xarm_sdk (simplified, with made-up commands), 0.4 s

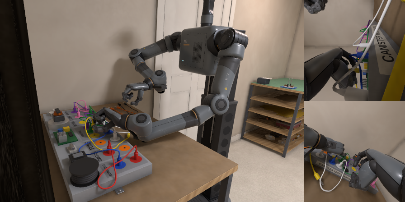R 501 22 136, 49 4 -87, 87 4 49, 9, tips 18 28 108, 26 65 108, 6 44 75, -13 40 67. L 690 121 85, 92 -14 -37, -7 87 -50, 0, tips 13 -35 108, 25 -55 110, 6 -46 63, -14 -43 56. Base. Camera 762 864 408, -40 -87 -28, -91 41 4
right.set_servo_cartesian([501.4, 21.6, 135.9, 150.6, -0.9, 93.4])
right.set_gripper_position(83)
right.move_thumb(17.5, 28.3, 107.9)
right.move_index(25.6, 64.6, 108.4)
right.move_middle(5.6, 43.9, 75.0)
right.move_ring(-13.1, 40.3, 66.6)
left.set_servo_cartesian([690.0, 120.8, 84.6, -126.7, 51.8, -128.7])
left.set_gripper_position(0)
left.move_thumb(13.1, -34.6, 107.6)
left.move_index(24.6, -55.0, 109.7)
left.move_middle(5.6, -45.5, 62.6)
left.move_ring(-13.6, -42.9, 56.1)
base.move(0.0, 0.0, 0.0)

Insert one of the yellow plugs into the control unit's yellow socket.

right.set_servo_cartesian([501.5, 21.6, 135.8, 150.6, -0.8, 93.4])
right.move_thumb(17.6, 28.2, 108.5)
right.move_index(25.4, 64.5, 108.4)
right.move_middle(5.6, 43.9, 74.9)
right.move_ring(-13.4, 40.6, 67.0)
left.set_servo_cartesian([690.1, 121.0, 78.5, -126.6, 51.7, -128.7])
left.move_thumb(19.1, -48.6, 101.6)
left.move_index(23.6, -42.0, 101.7)
left.move_middle(5.6, -44.5, 63.6)
left.move_ring(-13.5, -42.8, 55.9)
